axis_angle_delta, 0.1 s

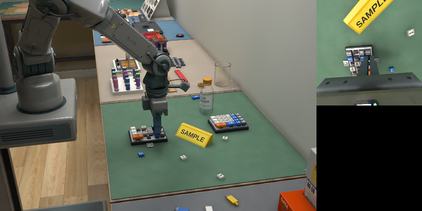R 428 -191 46, -1 0 -100, 0 -100 -1, 4. Base. Camera 248 -1245 652, 15 88 -44, 98 -18 -2

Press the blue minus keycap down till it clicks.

position: 0.8 -1.7 0.6; rotation: -0.06 -0.05 1.00 3.1; gripper: 2.7
base: 0.0 0.0 0.0
